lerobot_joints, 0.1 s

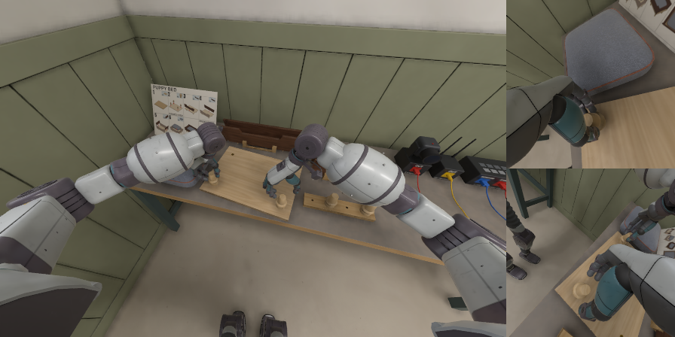R joints 53 40 -53 118 68 -89 -27, 499 -86 954, 0 -29 -96, -1 96 -29, 65, tips 22 15 153, 33 100 155, 9 100 154. L joints 58 46 -62 108 49 -110 143, 598 243 896, 1 -28 -96, 3 -96 28, 33, tips 22 -33 153, 34 -83 155, 9 -89 154. Torso joints 551. Base. Head 5 50. Camera 129 7 1526, 64 5 -77, 9 -100 0
{"right_j1.pos": 53.1, "right_j2.pos": 39.8, "right_j3.pos": -53.5, "right_j4.pos": 118.3, "right_j5.pos": 68.4, "right_j6.pos": -89.0, "right_j7.pos": -27.1, "right_grip.pos": 54, "right_thumb_x.pos": 21.7, "right_thumb_y.pos": 15.4, "right_thumb_z.pos": 153.1, "right_index_x.pos": 33.2, "right_index_y.pos": 100.1, "right_index_z.pos": 154.7, "right_middle_x.pos": 8.8, "right_middle_y.pos": 100.5, "right_middle_z.pos": 154.4, "left_j1.pos": 57.9, "left_j2.pos": 45.6, "left_j3.pos": -61.9, "left_j4.pos": 107.6, "left_j5.pos": 49.0, "left_j6.pos": -110.4, "left_j7.pos": 143.1, "left_grip.pos": 28, "left_thumb_x.pos": 21.8, "left_thumb_y.pos": -32.5, "left_thumb_z.pos": 153.0, "left_index_x.pos": 34.2, "left_index_y.pos": -83.4, "left_index_z.pos": 154.9, "left_middle_x.pos": 9.4, "left_middle_y.pos": -88.6, "left_middle_z.pos": 154.4, "t1.pos": 550.9, "forward.pos": 0.0, "left.pos": 0.0, "turn_left.pos": 0.0, "pan.pos": 4.9, "tilt.pos": 50.0}

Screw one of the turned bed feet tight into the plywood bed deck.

{"right_j1.pos": 53.2, "right_j2.pos": 39.8, "right_j3.pos": -53.4, "right_j4.pos": 118.4, "right_j5.pos": 68.4, "right_j6.pos": -89.0, "right_j7.pos": -27.0, "right_grip.pos": 55, "right_thumb_x.pos": 21.7, "right_thumb_y.pos": 16.1, "right_thumb_z.pos": 153.0, "right_index_x.pos": 33.3, "right_index_y.pos": 100.0, "right_index_z.pos": 154.7, "right_middle_x.pos": 9.0, "right_middle_y.pos": 100.3, "right_middle_z.pos": 154.3, "left_j1.pos": 60.5, "left_j2.pos": 49.3, "left_j3.pos": -66.5, "left_j4.pos": 110.3, "left_j5.pos": 46.3, "left_j6.pos": -101.0, "left_j7.pos": 119.9, "left_grip.pos": 15, "left_thumb_x.pos": 22.2, "left_thumb_y.pos": -42.0, "left_thumb_z.pos": 150.5, "left_index_x.pos": 33.1, "left_index_y.pos": -75.8, "left_index_z.pos": 153.3, "left_middle_x.pos": 8.4, "left_middle_y.pos": -82.0, "left_middle_z.pos": 152.9, "t1.pos": 550.2, "forward.pos": 0.0, "left.pos": -0.1, "turn_left.pos": 0.0, "pan.pos": 5.0, "tilt.pos": 49.9}
